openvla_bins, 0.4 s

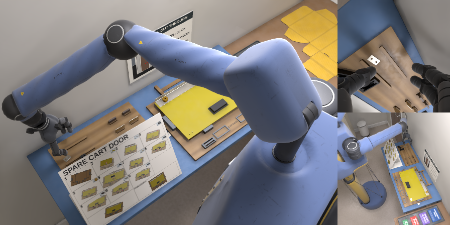R -428 117 1559, 22 42 88, -3 -90 43, 75, tips 0 -49 177, 15 48 178, -15 48 178. Base. Camera 1402, 1 -58 -81

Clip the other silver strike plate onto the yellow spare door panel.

123 135 135 128 127 126 125 128 128 128 128 128 128 128 128 128 128 128 128
